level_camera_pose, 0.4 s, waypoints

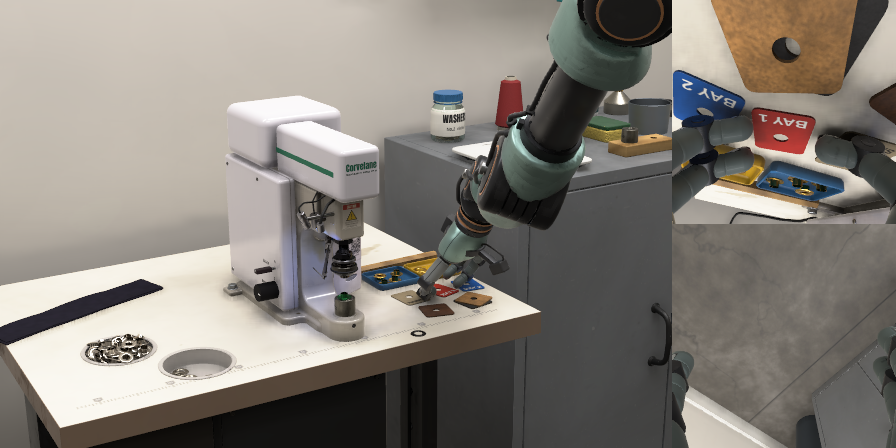R 878 550 1423, 0 100 0, -96 0 29, 126, tips 0 -75 146, 12 74 147, -12 74 147. L 156 640 1705, -29 86 43, -70 12 -71, 38, tips 0 29 130, 12 -27 131, -12 -27 131. Camera 646, -1 30 96, 100 2 0
R719638606500600500404500529126t500500500i500500500m500500500 L539660676471586543430512429038t500500500i500500500m500500500

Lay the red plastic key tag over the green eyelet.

L539661676471586543430512429031t500495500i500505500m500505500
